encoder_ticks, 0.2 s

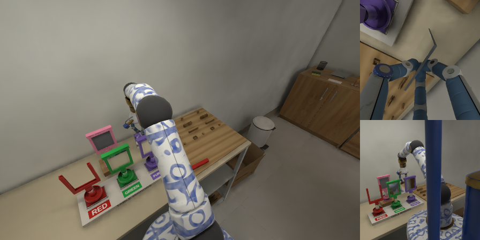R joints 8 43 -1 69 1 68 -9, 621 -84 1023, -2 0 -100, 100 0 -2, 1, tips 0 -11 146, 6 4 146, -5 4 146. Torso joints 584. Base. Camera 9 101 1618, 62 -45 -65, -59 -81 0
2136,2542,2035,2833,2054,2827,1949,1,0,-11,146,6,4,146,-5,4,146,584,0,0,2048

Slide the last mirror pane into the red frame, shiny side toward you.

2130,2514,2036,2846,2053,2842,1955,0,0,-1,141,-6,-4,138,7,-4,138,584,0,0,2048
